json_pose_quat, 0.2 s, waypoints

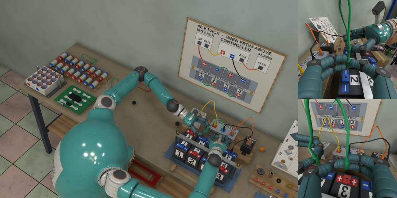R 660 -29 208, 52 79 -32, 85 -52 9, 3, tips 0 -12 129, 12 7 130, -12 9 130. L 601 15 204, 67 -69 -28, -71 -70 1, 4, tips 0 12 130, 12 -8 131, -12 -10 132. Base. Camera -16 -955 1603, 19 66 -73, 97 -22 5
{"right": {"position": [0.660, -0.029, 0.208], "rotation": [0.253, -0.698, -0.419, -0.523], "gripper": 0.003, "thumb": [0.000, -0.012, 0.129], "index": [0.012, 0.007, 0.130], "middle": [-0.012, 0.009, 0.130]}, "left": {"position": [0.601, 0.015, 0.204], "rotation": [0.235, 0.739, -0.306, 0.553], "gripper": 0.004, "thumb": [0.000, 0.012, 0.130], "index": [0.012, -0.008, 0.131], "middle": [-0.012, -0.010, 0.132]}, "base": [0.000, 0.000, 0.000]}

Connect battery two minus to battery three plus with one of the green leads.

{"right": {"position": [0.660, -0.029, 0.186], "rotation": [0.251, -0.698, -0.418, -0.524], "gripper": 0.000, "thumb": [0.000, 0.009, 0.112], "index": [0.012, -0.012, 0.118], "middle": [-0.012, -0.012, 0.117]}, "left": {"position": [0.601, 0.015, 0.186], "rotation": [0.235, 0.738, -0.307, 0.553], "gripper": 0.000, "thumb": [0.000, -0.006, 0.117], "index": [0.012, 0.007, 0.121], "middle": [-0.012, 0.007, 0.121]}}
